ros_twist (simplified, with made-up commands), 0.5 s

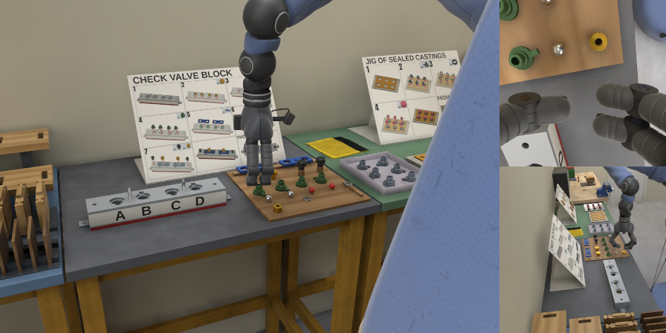R 597 -97 89, 2 0 -100, -80 60 -2, 20, tips 0 -22 159, 15 20 160, -15 20 160. Camera -52 579 520, 65 -65 -39, -71 -70 0

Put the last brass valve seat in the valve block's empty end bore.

twist: {linear: {x: -0.069, y: -0.056, z: -0.058}, angular: {x: 0.00, y: 0.01, z: -0.19}}
gripper: {position: 0.020}
thumb: {thumb_x: 0.000, thumb_y: 0.000, thumb_z: 0.000}
index: {index_x: 0.000, index_y: 0.000, index_z: 0.000}
middle: {middle_x: 0.000, middle_y: 0.000, middle_z: 0.000}
